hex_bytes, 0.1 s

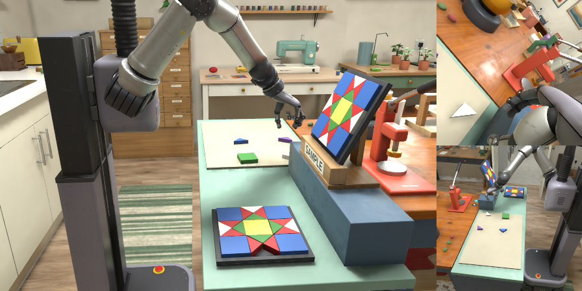R 212 329 1035, -1 100 -1, 100 1 6, 35, tips 12 15 105, 20 63 105, 6 63 105, -9 34 55. Base. Camera 1269, 0 36 93, 100 0 0

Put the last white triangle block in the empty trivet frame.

83A84C85C80080267A907800800800800800800800800800800800800800800800
